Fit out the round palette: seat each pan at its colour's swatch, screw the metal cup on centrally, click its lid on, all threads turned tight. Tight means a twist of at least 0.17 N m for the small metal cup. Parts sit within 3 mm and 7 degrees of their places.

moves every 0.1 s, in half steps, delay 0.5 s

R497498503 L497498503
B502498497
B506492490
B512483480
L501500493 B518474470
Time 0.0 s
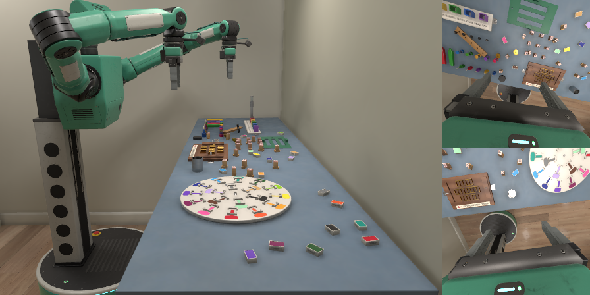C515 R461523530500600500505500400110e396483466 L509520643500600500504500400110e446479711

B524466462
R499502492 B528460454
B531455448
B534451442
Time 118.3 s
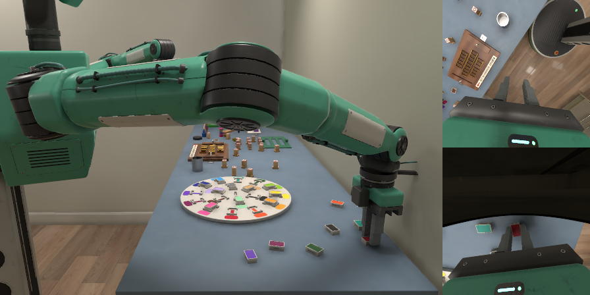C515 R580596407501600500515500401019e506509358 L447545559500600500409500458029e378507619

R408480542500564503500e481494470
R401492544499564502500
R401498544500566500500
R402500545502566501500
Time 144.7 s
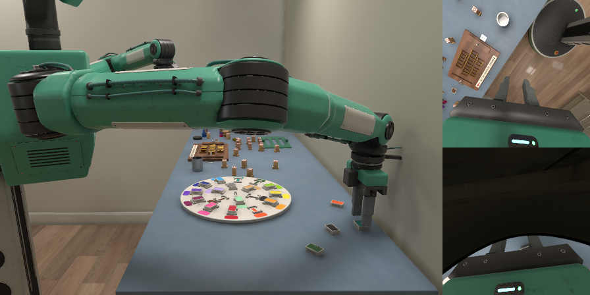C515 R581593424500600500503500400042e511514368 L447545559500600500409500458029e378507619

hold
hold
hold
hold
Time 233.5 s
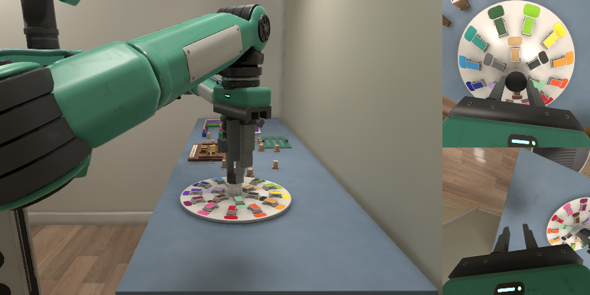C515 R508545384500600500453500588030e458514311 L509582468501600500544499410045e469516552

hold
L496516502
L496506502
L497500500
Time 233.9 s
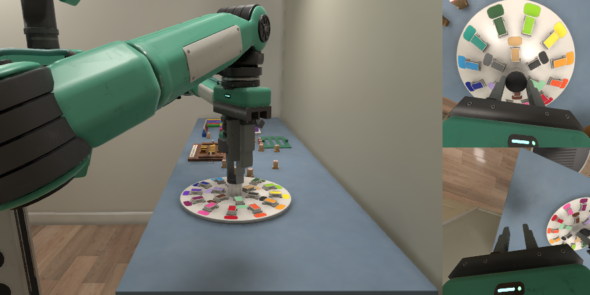C515 R508545384500600500453500588030e458514311 L509582468501600499544499410045e469517552

L497494500
hold
hold
L497496500
L497498500501500498521
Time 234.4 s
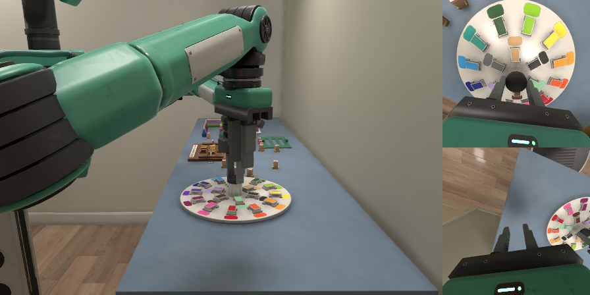C515 R508545384500600500453500588030e458514311 L509582468501600499544499410045e469517553

hold
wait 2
L497498503
L497488503
L497474500e501484496
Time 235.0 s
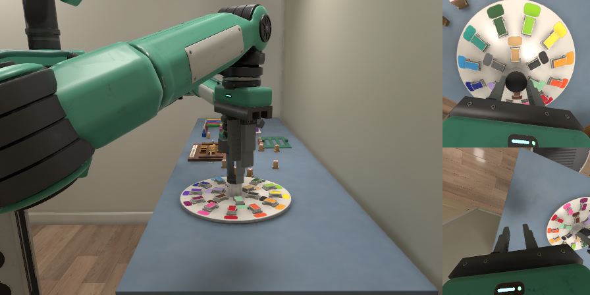C515 R508545384500600500453500588030e458514311 L509582468501600499544499410047e469517553

L497452500e500472497
L497432500e497462500
L499418502
L497416500
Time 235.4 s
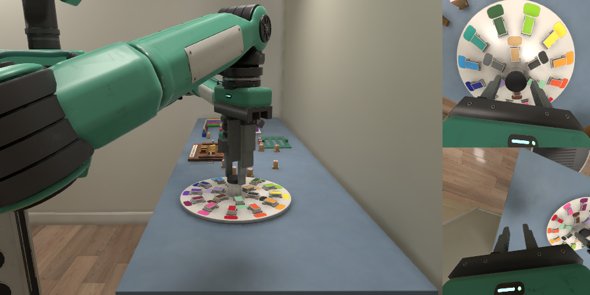C515 R508545384500600500453500588030e458514311 L509582468501600500544499410066e469517552

L496434502
L497456503
L499478502
hold
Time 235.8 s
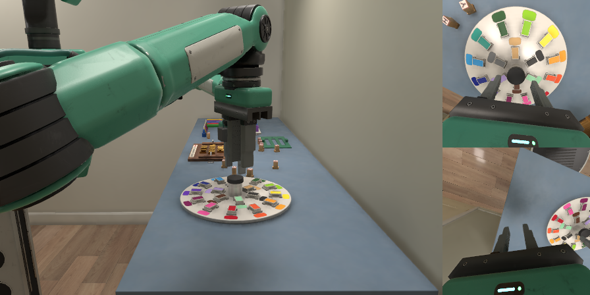C515 R508545384500600500453500588030e458514311 L509572468502600500544499410066e469510553

hold
hold
hold
hold
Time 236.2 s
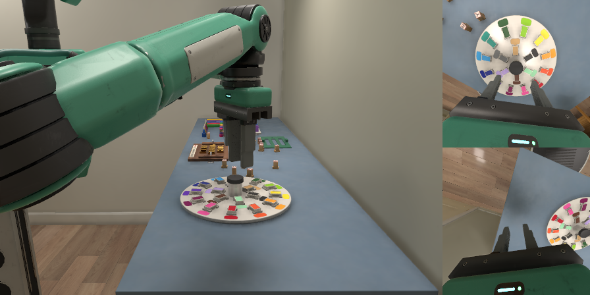C515 R508545384500600500453500588030e458514311 L509558468502600500544499410066e468504553

hold
hold
hold
hold
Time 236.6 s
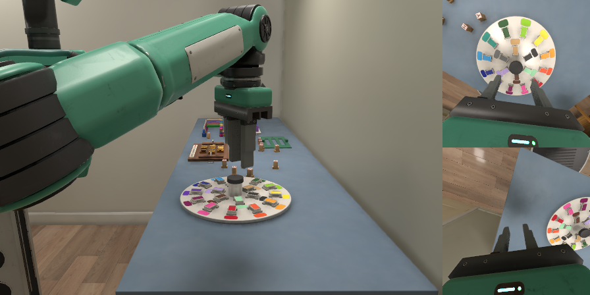C515 R508545384500600500453500588030e458514311 L509557468501600500544499410066e468503552

hold
hold
hold
hold
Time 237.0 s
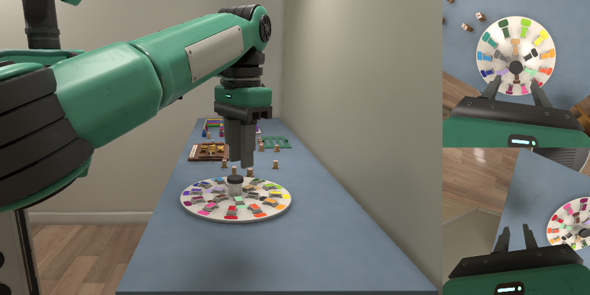C515 R508545384500600500453500588030e458514311 L509557468501600500544499410066e468503552

done
